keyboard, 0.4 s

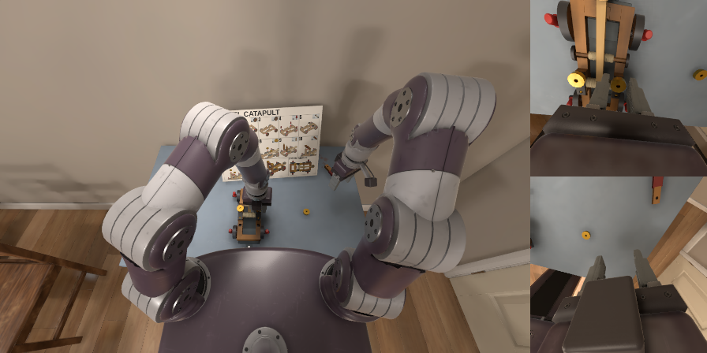R 259 635 383, -1 100 0, 85 1 52, 53. L -25 730 328, 1 100 0, 100 -1 -6, 33. Base. Head 0 57. Camera 806, 0 84 54, 100 0 0

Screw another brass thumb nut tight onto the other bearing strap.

L> q48
